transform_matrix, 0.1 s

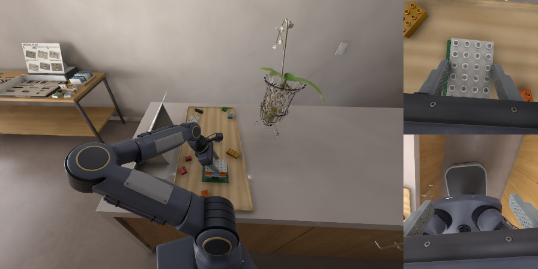R 367 -78 446, 0 0 -100, 0 -100 0, 110. L 155 468 90, 48 -16 -86, -31 -95 0, 63. Base. Head 76 44. Camera -10 81 678, 17 70 -70, 97 -24 0
right matrix: 1.000 0.000 -0.001 0.367 0.000 -1.000 -0.001 -0.078 -0.001 0.001 -1.000 0.446; gripper: 0.110
left matrix: 0.822 -0.307 0.480 0.155 -0.265 -0.952 -0.155 0.468 0.505 0.000 -0.863 0.090; gripper: 0.063
base: 0.000 0.000 0.000
head: 1.326 0.769

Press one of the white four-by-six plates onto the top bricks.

right matrix: 1.000 0.000 -0.001 0.367 0.000 -1.000 0.000 -0.078 -0.001 0.000 -1.000 0.446
left matrix: 0.821 -0.307 0.480 0.155 -0.264 -0.952 -0.157 0.468 0.505 0.002 -0.863 0.090; gripper: 0.053
